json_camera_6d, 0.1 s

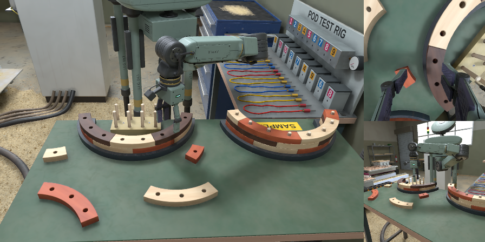R -41 4 908, -4 82 57, -59 -48 64, 67. Base. Camera 636, 4 -82 -58
{"arm": {"position": [-0.041, 0.004, 0.908], "rotation": [-0.803, 0.316, -0.505, -0.595, -0.481, 0.644], "gripper": 0.067}, "base": [0.000, 0.000, 0.000]}

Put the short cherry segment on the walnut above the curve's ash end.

{"arm": {"position": [0.013, 0.032, 0.916], "rotation": [-0.601, 0.440, -0.667, -0.799, -0.370, 0.475], "gripper": 0.067}, "base": [0.000, 0.000, 0.000]}
